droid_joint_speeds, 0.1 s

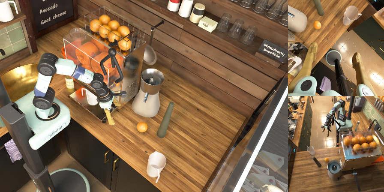R joints 52 6 112 -4 40 -167, 253 -264 1282, 19 -32 -93, -89 -46 -3, 100. Torso joints 985. Camera -301 -710 2264, 57 32 -76, 61 -78 13

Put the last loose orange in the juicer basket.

[-0.11, 0.82, 0.01, -0.17, -1.04, 0.25, 0.00, 0.000]
